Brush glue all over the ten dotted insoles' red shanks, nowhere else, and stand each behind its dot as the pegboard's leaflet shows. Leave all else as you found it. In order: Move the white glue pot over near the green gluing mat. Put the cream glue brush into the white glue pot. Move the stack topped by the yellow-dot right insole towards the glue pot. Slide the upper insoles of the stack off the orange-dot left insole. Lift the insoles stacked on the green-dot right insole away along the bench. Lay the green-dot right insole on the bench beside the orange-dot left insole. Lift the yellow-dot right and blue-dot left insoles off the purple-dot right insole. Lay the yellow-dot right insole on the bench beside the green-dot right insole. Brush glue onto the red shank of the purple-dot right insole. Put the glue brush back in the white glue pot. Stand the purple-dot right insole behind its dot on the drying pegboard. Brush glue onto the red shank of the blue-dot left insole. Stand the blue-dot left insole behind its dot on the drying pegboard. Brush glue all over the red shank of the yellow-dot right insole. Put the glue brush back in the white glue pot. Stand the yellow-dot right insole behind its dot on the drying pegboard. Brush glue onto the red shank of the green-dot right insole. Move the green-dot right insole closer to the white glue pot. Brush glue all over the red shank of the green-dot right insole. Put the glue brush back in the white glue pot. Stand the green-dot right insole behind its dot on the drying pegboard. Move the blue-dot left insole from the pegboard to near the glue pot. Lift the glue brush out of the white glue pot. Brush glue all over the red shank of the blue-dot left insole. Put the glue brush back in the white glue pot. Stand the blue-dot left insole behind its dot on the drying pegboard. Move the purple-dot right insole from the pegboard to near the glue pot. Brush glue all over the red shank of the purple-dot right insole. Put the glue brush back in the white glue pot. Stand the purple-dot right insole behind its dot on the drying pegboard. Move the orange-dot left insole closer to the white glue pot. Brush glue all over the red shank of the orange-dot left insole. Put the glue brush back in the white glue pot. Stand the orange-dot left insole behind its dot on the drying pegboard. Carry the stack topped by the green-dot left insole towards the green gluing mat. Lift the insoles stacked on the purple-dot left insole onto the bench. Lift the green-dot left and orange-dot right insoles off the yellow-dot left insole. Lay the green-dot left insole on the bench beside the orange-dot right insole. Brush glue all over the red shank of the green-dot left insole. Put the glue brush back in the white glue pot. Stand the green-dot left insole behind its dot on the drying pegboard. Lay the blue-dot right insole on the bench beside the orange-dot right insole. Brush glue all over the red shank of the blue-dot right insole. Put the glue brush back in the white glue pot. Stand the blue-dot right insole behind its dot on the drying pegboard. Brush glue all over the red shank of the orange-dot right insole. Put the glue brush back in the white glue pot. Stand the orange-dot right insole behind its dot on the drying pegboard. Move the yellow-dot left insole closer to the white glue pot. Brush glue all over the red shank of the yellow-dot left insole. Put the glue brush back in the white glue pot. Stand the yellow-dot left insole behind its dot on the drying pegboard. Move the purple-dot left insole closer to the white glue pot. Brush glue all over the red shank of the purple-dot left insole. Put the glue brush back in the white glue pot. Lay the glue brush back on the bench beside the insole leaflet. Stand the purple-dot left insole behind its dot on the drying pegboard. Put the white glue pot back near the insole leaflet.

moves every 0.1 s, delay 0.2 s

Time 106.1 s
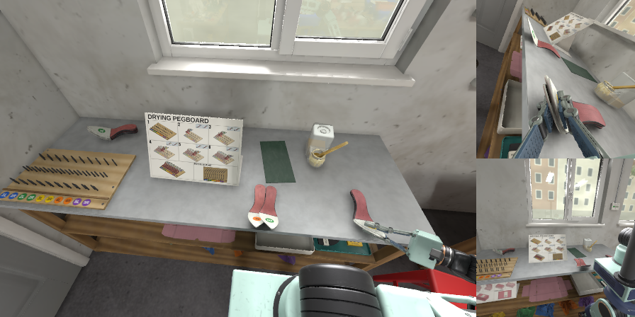C549 R628685322421528555517424563011e633603247 E506549

hold
hold
hold
hold
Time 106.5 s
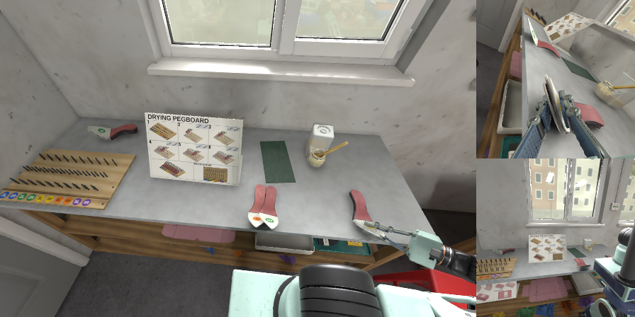C549 R628685322421528555517424563022e633603247 E506549

hold
R503499498
R510496493
R518493486
